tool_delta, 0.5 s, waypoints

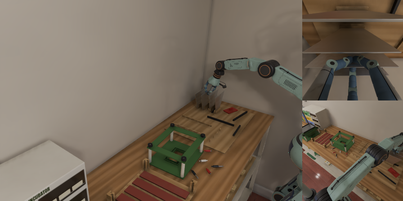R 467 770 1751, -25 95 18, -90 -16 -41, 3, tips 0 -8 147, 7 3 147, -11 6 147. Base. Camera 1739, 1 44 90, 100 -2 0

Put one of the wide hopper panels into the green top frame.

R493504475500500500497t500510494i486492490m516491491 B500500500
